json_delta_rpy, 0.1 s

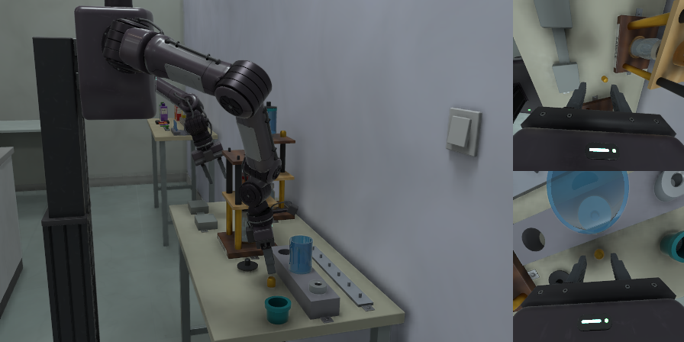R 409 -228 60, 20 -5 -98, -25 -97 0, 45. L 367 304 170, 35 -4 -94, 93 -9 35, 45. Base. Camera 55 -1367 602, 26 94 -23, 97 -26 1

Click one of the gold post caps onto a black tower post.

{"left": {"position": {"x": 9.0, "y": 9.2, "z": -11.8}, "rotation": {"roll": 0.5, "pitch": 4.4, "yaw": 1.4}}}
